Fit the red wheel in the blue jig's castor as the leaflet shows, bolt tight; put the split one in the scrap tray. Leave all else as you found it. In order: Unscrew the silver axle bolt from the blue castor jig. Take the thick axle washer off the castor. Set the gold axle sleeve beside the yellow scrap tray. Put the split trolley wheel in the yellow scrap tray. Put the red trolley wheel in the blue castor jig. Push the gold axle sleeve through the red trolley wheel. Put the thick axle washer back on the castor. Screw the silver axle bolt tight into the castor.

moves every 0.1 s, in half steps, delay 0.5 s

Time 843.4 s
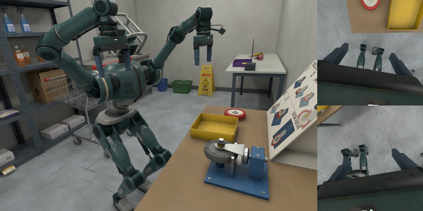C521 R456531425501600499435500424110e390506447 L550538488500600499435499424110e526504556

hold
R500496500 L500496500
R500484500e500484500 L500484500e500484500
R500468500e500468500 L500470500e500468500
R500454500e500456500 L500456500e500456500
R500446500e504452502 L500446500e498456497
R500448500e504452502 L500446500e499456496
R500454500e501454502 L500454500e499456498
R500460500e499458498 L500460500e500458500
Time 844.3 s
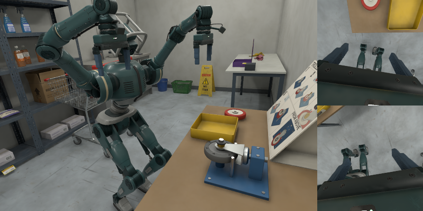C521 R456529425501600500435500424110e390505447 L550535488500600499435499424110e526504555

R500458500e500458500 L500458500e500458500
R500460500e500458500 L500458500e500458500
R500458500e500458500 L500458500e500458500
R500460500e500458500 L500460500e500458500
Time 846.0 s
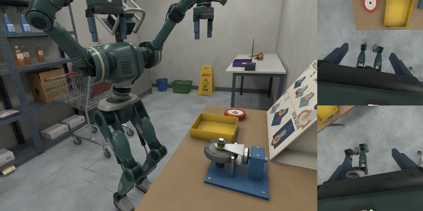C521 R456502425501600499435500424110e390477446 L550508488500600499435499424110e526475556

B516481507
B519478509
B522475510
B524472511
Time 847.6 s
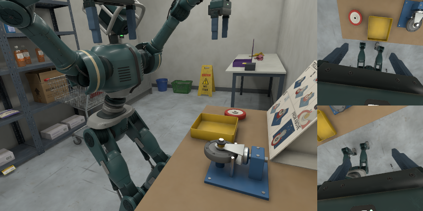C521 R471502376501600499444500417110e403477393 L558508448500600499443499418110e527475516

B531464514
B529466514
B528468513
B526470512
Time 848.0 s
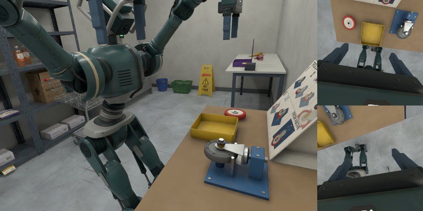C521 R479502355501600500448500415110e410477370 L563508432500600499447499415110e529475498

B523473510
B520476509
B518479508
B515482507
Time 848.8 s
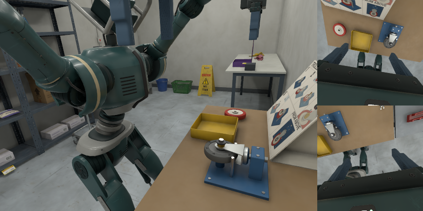C521 R494502325501600500454500411110e424477333 L571508407500600499453499411110e533475470

hold
hold
hold
hold
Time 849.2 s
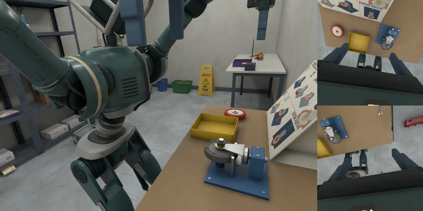C521 R497502319501600500455500411110e428477325 L574508402500600499455499411110e534475463

L496516508500500500460
L491536517500500500460e517504543
L484558531500500500460
L481574541500500500460
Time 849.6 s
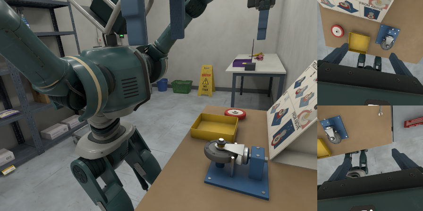C521 R497502319501600500455500411110e428477324 L574508403500600499455499411110e534475463

L478586546501500502460e524518578
L475592548501500502460
L475594548500500500468
L474596551500500500500e520530566
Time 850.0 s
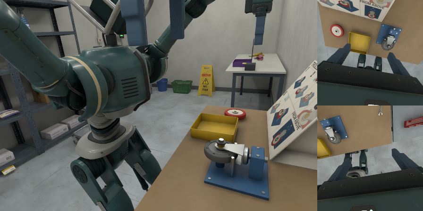C521 R497502319501600500455500411110e428477324 L572513405500600499455499411095e536475467

L473594550e526542561
L476594550e521540555
L476588547501500502500e519542549
L477578542e519544543
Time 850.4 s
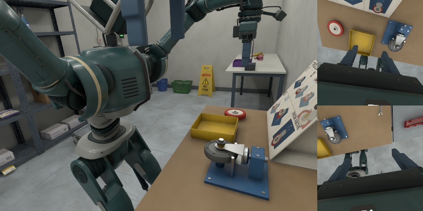C521 R497502319501600500455500411110e428477324 L569529413500600500455500411063e541478482

L482562532
L489542522
L496520511
L497506502
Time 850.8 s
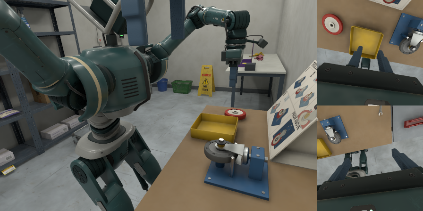C521 R498502319501600500455500411110e428477324 L563551424501600500455500411040e545486495

L500500500
hold
hold
hold
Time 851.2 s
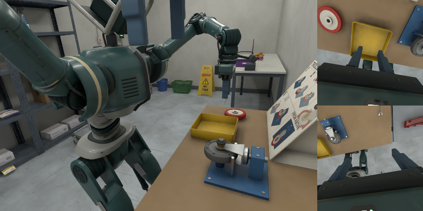C521 R498502319501600500455500411110e428477324 L560563430500600500455500411040e548493502

hold
R500502497502500499500
R500506497502502496500
R501510494504504492500
R501514492504506489500
R503518488507506487500
R503522485510508484500
R504526486511510481500
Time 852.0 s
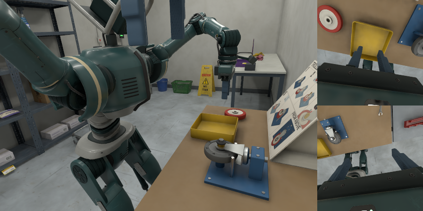C521 R497502319501600500455500411110e428477324 L560563431500600500455500411040e548493503

R507528487512510477500
R510532490516512475500e461542477
R511534491517512473500
R515534496520512471500
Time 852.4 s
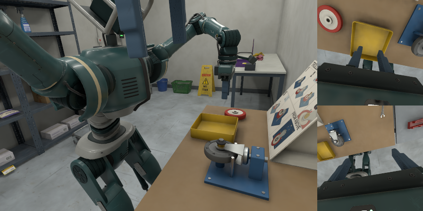C521 R498505317508600503452507412110e425480321 L560563431500600500455500411040e548493503

R518534501523514468500
R522532505527514466500
R526528513530512463500e461580477
R530524522533512461500e465588479
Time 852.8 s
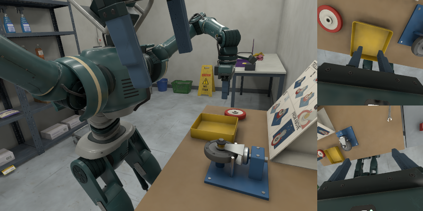C521 R499511314524596511448523418110e418488316 L560563431500600500455500411040e548493503

R532516531536512461500e472596481
R533510538539510459500e482606484
R531502545543508458500
R527494547546506461500
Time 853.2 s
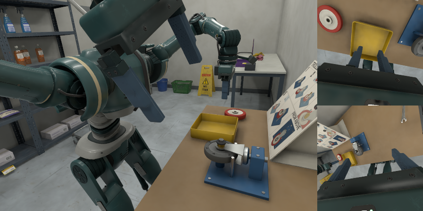C521 R503518314546586522449547428110e410502311 L560563430500600500455500411040e548493503

R525492547547504465500e512614498
R523500545546500474500e524618501
R527514547543494483500e544618503
R531536545533488499500e561600505
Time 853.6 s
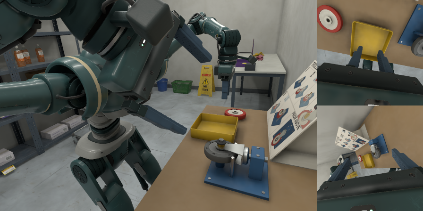C521 R510522320570561536461576447110e404521307 L560563430500600500455500411040e548493503

R537552550522480511500e577582503
R541562554511476520500e585560501
R543568560502474524500e591544502
R541564567493472526500e594526502
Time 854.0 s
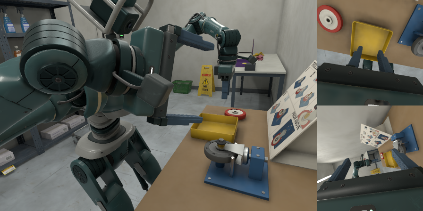C521 R515521329583527549482596477110e405545306 L560563430500600500455500411040e548493503

R538562577488468527500e598514504
R532560582483468529500e601502504
R528556583477470529500e600490507
R522552579472472525500e597480509
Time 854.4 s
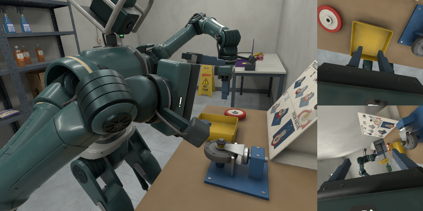C521 R523531340574522563478597492110e420562307 L560563430500600500455500411040e548493503

R517548573466472525500e595470513
R514546566462474523500e592462516
R510540554459478522500e585454517
R507538543457480519500e576450518
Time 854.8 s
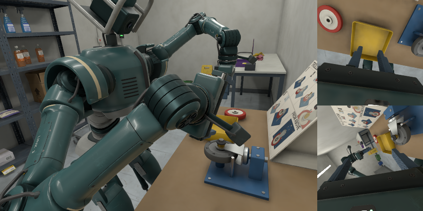C521 R530543353556537574464592481110e441566307 L560563430500600500455500411040e548493503

R505534532454482516500e572448522
R505530522454486513500e563448524
R503524513456490512500e554448523
R504520505458492511500e546450522
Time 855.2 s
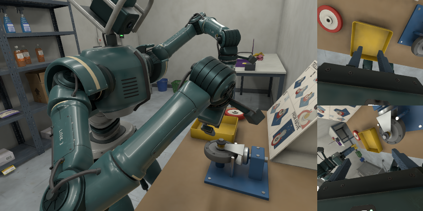C521 R535555371528565571454574450110e461560310 L560563430500600500455500411040e548493503

R503514498461494508500e537452521
R503510495464496506500e532456521
R504506492467498503500e529458520
R502504490470498504500e522466518
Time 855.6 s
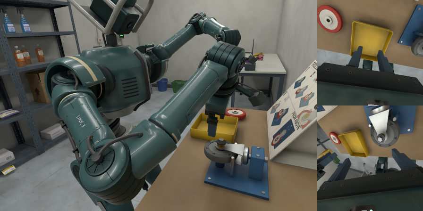C521 R537562378510587548454547425110e476550314 L560563430500600500455500411040e548493503

R502500490476500502500e518472516 Le500498500
R504498492481500502500e514474512
R502502493487500500500
R502498496493500501500
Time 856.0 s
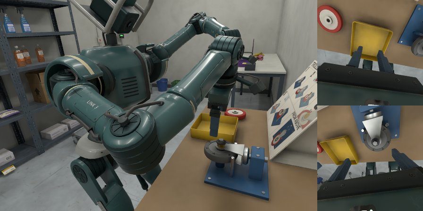C521 R537565378502598522455520413110e485540319 L560563430500600500455500411040e548492502

hold
R500500500
hold
hold
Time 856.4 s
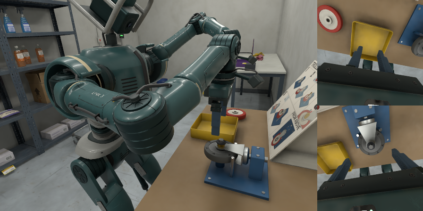C521 R538566376500600503455503411110e489534322 L560563431500600500455500411040e548493502

R500500500499546498460e493462495
R502502499499592498460e489446493
R502504499499614498460
R502510499500618500460
R503512498500618500460e496490498
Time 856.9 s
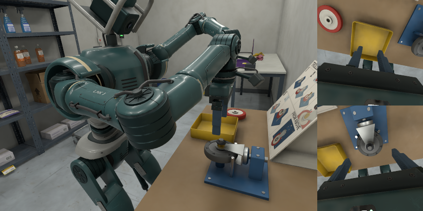C521 R538566376500600500455500411110e490532323 L560563430500600500455500411040e548493503

R503514498500616500460e495490497
R503514498500616500460e499498498
R503516498500616500462
R503520498500618500500
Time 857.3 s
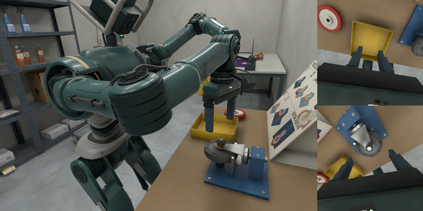C521 R538566376501600499417500445090e488526322 L560563431500600500455500411040e548493503

R502520499500616500500
R500520500500618500500
R500520500500618500500
R500518500498618501500
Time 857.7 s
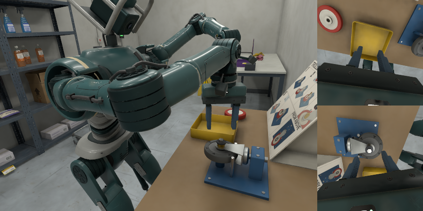C521 R539569375500600499403500525054e488524322 L560563430500600500455500411040e548493503

R500518500498616501500
R500516500500618500500
R500514500500616500500
R500512500500618500500e500496500
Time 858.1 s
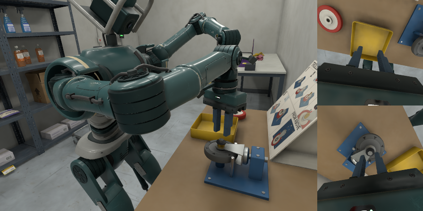C521 R539572375500600500445500584025e488525322 L560563430500600500455500411040e548493503

R498510501500618500500e498488501
R500506500500616500500e496488498
R500504500498608501500
R500500500498570501500
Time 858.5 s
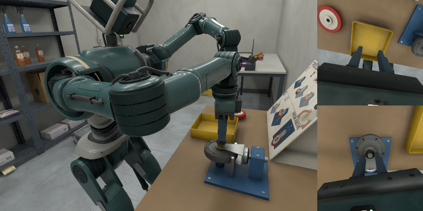C521 R539576375500600500536500593025e487526321 L560563431500600500455500411040e548493503

R500502500500528500500
R500500500
hold
R500500500500498500497
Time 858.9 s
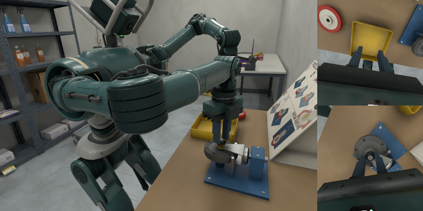C521 R539579375500600500593500536025e487525321 L560563431500600500455500411040e548493503

hold
R503502500
hold
R500502500500500500478
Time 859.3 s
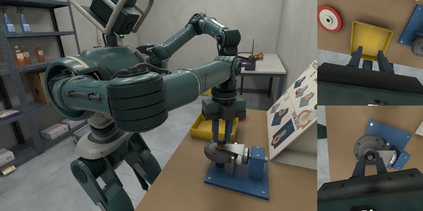C521 R539579375500600500600500505025e487524321 L560563430500600500455500411040e548493503

hold
R500500500
hold
R500500500500478500500
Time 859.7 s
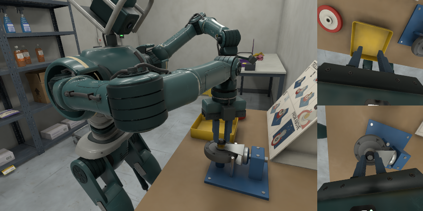C521 R540579375500600500600500505022e487524321 L560563430500600500455500411040e548493503

R500500500500436500500
R500500500500404500500
R500500500500394500500
R500500500500392500500
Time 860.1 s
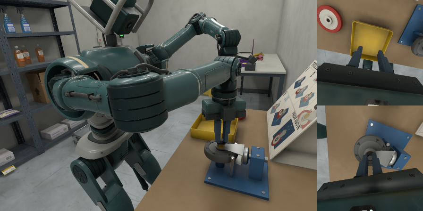C521 R540579375500600500600500505012e487525321 L560563430500600500455500411040e548493503

R500500500500392500500
R500500500502392499500
R500500500502392499500
R500500500500392500500
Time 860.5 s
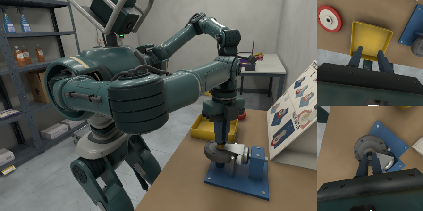C521 R539579375500600500591500542012e487525321 L560563430500600500455500411040e548493503

R500500500500394500500
R500500500500394500500
R500500500500394500500
R500500500500394500500
